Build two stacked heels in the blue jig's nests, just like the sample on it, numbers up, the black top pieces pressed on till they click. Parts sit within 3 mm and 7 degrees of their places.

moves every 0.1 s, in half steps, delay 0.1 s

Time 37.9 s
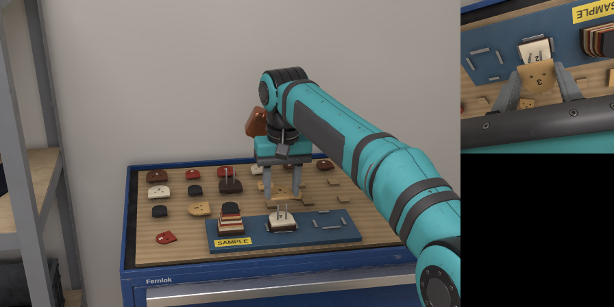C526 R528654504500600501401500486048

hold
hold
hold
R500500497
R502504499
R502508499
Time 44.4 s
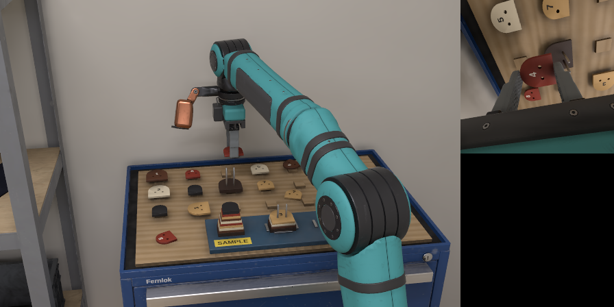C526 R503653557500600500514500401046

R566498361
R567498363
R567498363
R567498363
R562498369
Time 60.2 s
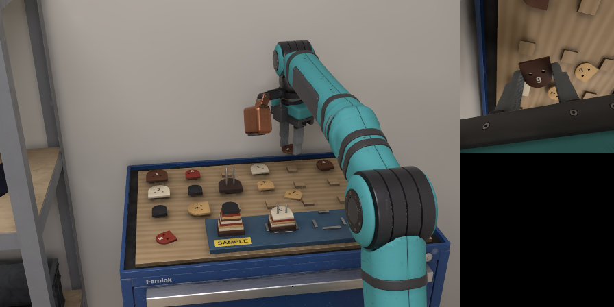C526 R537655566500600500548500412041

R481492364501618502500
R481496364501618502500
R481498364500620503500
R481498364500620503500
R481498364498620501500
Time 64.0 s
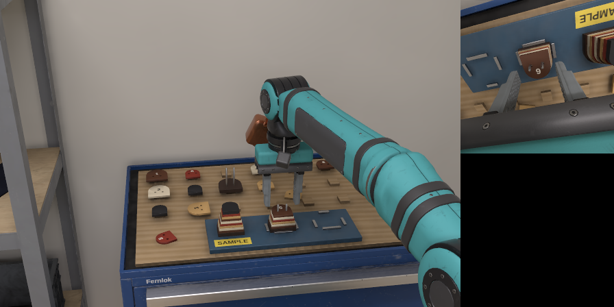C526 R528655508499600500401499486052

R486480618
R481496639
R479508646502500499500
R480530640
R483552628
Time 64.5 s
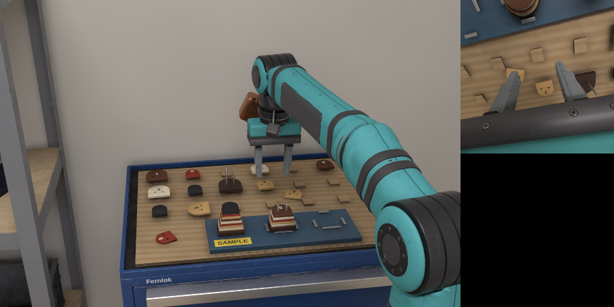C526 R523655536500600500401500486052

R491554594
R494542559
R498522527
hold
hold
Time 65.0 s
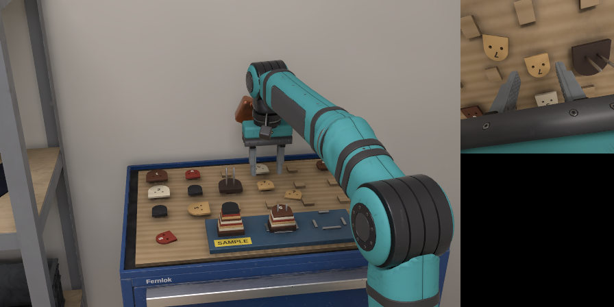C526 R522663549500600500401500486052

hold
hold
R500520497
R500540497
R500548497
R500540497
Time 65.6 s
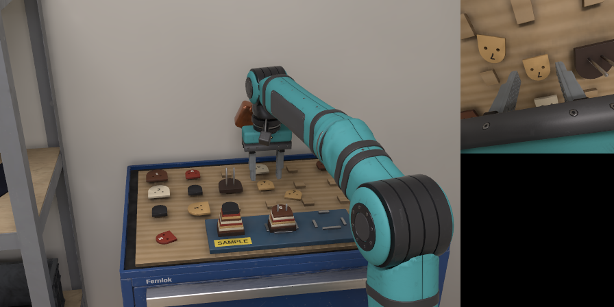C526 R522668549500600500401500486052

R502524496
R503510498500500500460
R502500499500500500460
R502498499500500500461
hold
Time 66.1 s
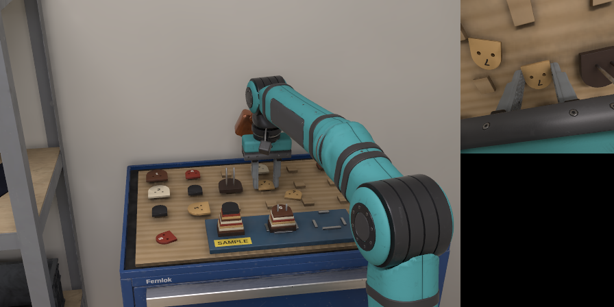C526 R522672549500600500401500486039

R500496497
R502480496
R503458490
R506424468
R509400438
R515406399
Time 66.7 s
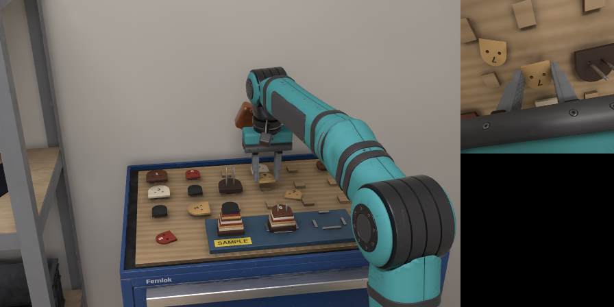C526 R522664547500600500401500486038

R520428370
R523460353
R524480348
R521492354
R519498368
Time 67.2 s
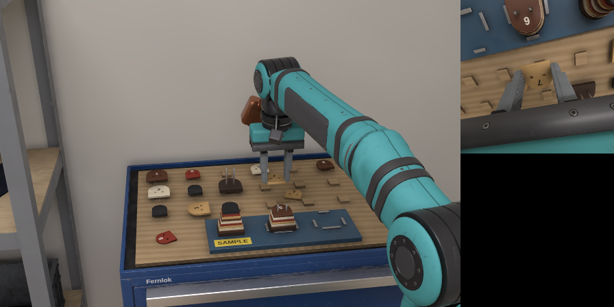C526 R526653519500600500401500486038

R516508401
R511514437
R506514468
hold
hold
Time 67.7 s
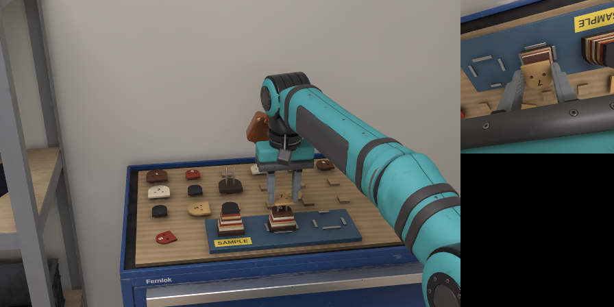C526 R529655503500600500401500486038

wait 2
R500500497
R500502497
R500506497
R500510497
R500516497
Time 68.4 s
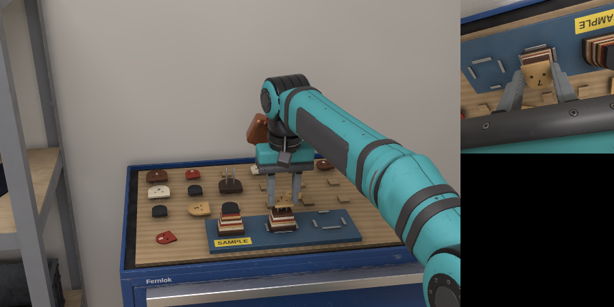C526 R528656503500600500401500486038

R500520497
R502518499
R502512499
R502506499
hold
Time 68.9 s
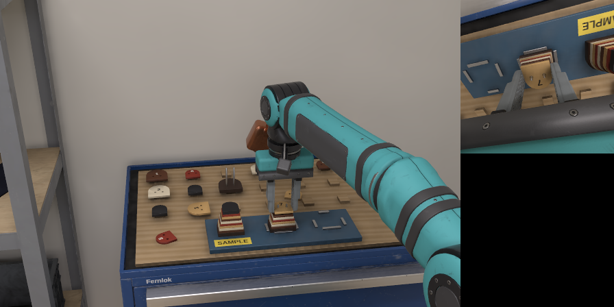C526 R528660503500600500401500486038

hold
hold
R500498497502500499511
hold
hold
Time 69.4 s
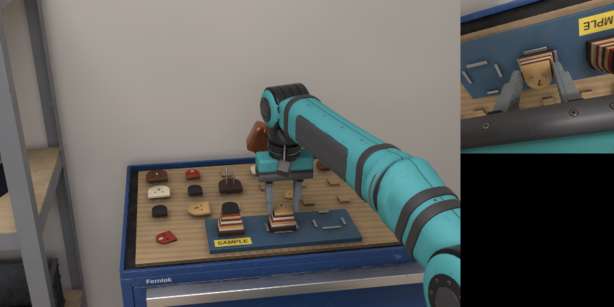C526 R528660503500600500401500486049

hold
R500494497500498500500
R500480497500490500500
R500466500500478500500
R490456510500458500500
R476458528500440500500
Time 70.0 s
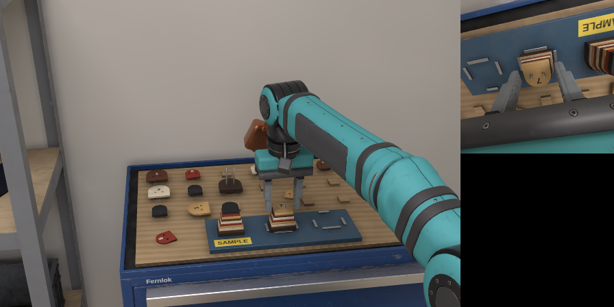C526 R528657503500600501402501478049

R452472556500426500500
R431486581500420500500
R415494601500418500500
R407498609498418501500
R404498612498416501500
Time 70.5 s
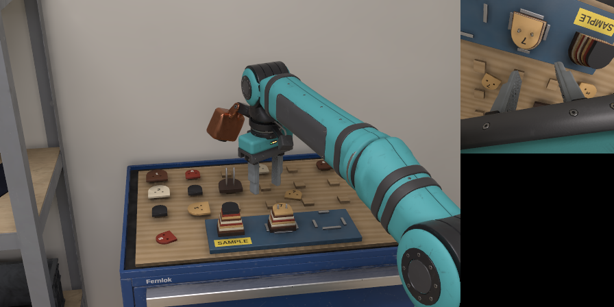C526 R518653515501600501424501435049

R402498613500416500500
R404498612501416502500
R404498612501418502500
R405500613501422502500
R405508613500430500500
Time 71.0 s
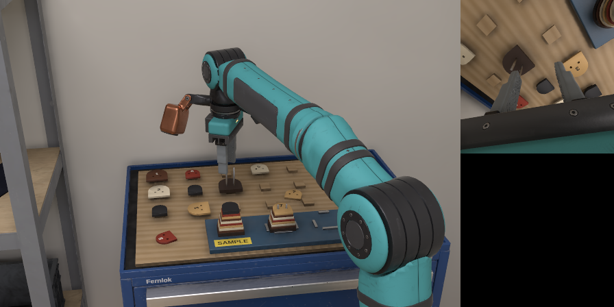C526 R497653540500600500477500403049

R410530607500446500500
R419552595500466500500
R440554570
R462542543501494502500
R483522520501498502500
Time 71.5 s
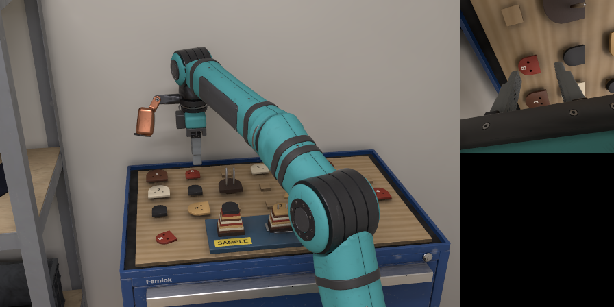C526 R478660562501600500514500401049

hold
hold
hold
hold
hold
hold
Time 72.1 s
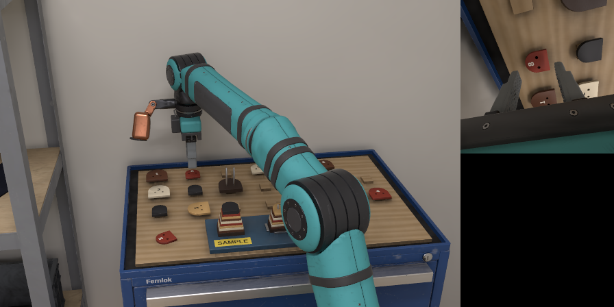C526 R476663565500600500514500401049

R502496496
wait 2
R503518498
R503540498
R503548498
R502540499
R502522499
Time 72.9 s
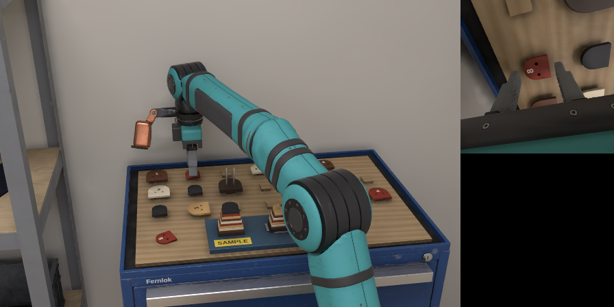C526 R476669565500600500514500401049

R500510497500500500460
R500500497500500500460
R500498497500500500461
hold
R503494498
R503482498
R505462494
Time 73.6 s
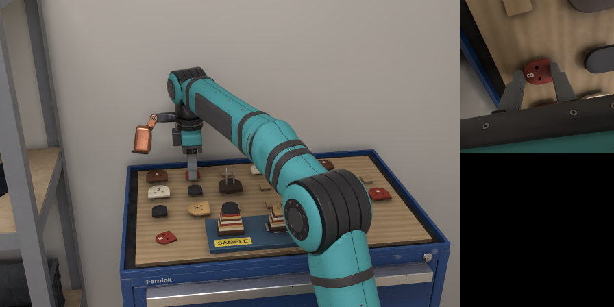C526 R476672565500600500514500401038

R516428478
R533404458
R557404430
R578422407
R591454395
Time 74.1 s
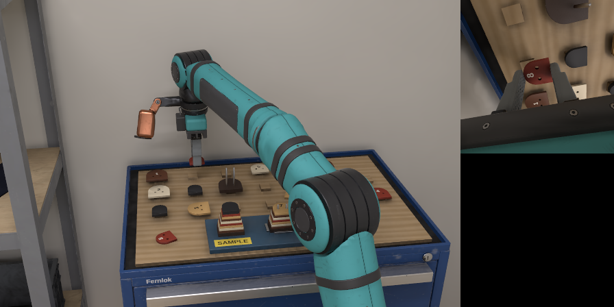C526 R481658559500600500514500401038

R595476389
R596492388
R595496387
R597498385
R597496385
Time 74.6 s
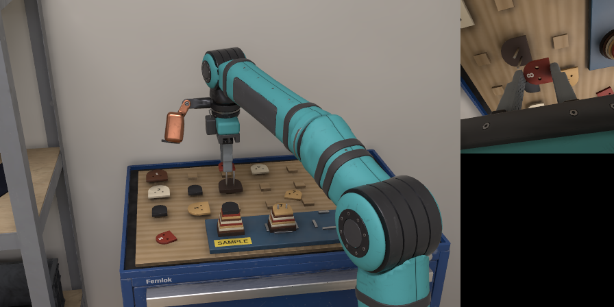C526 R500653537500600500515500401038

R597496385
R595496387
R588498394
R579500406
R557506430
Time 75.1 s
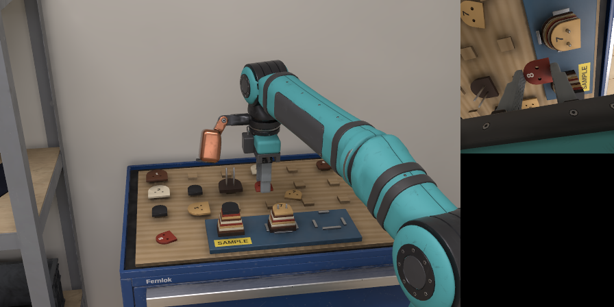C526 R522653511500600501515501401038

R537512455
R519512478
hold
hold
R500498497
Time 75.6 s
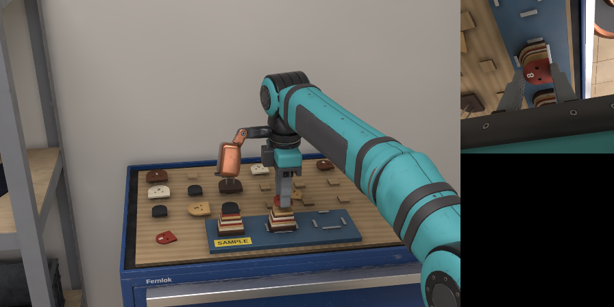C526 R529655504500600500514500401038

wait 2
R500500497
R499504498
R499508498
R500510497
R502514499
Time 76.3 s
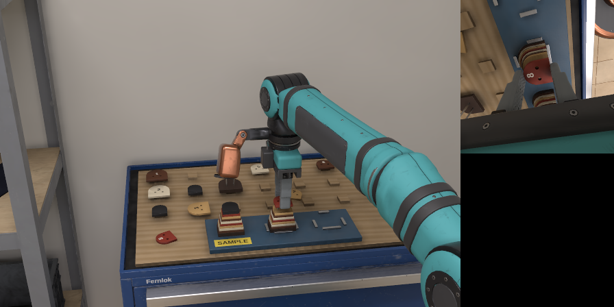C526 R528656504500600500514500401038

R502516499
hold
R500506497
hold
hold
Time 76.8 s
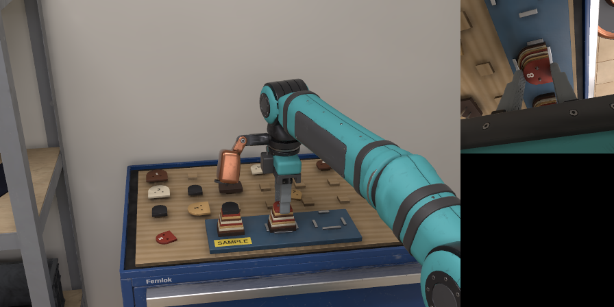C526 R528659504500600500514500401038

hold
R500496497500500500511
hold
hold
hold
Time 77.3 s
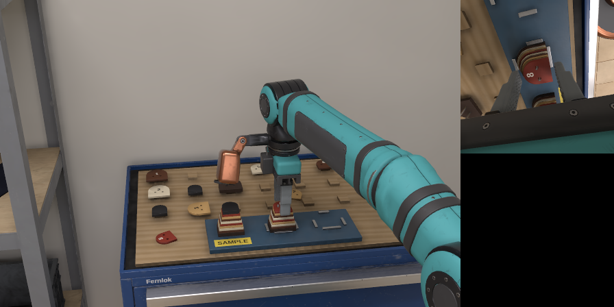C526 R528659504500600500514500401049

R502496499
R502484499
R500470500501502502500
R489464508501512502500
R471468522500528500500
R443480545500552500500
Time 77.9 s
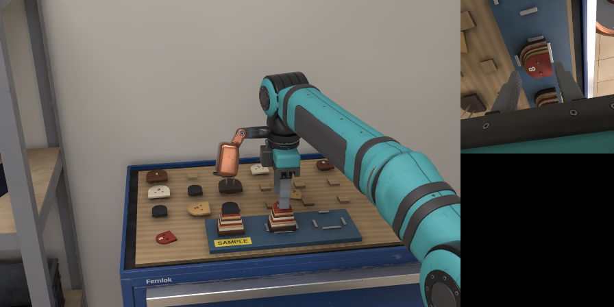C526 R527654505500600500511501401049

R419490565500574500497
R401496579500592500500
R392498586500600500500
R389498588500602500500
R389498588501602502500
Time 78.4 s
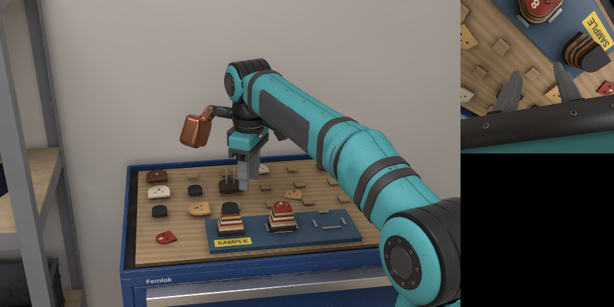C526 R509653520500600500453500412046

R389498588501604502500
R390502587503602500500
R400522580503594500500
R415542566501580502500
R442552546501554502500
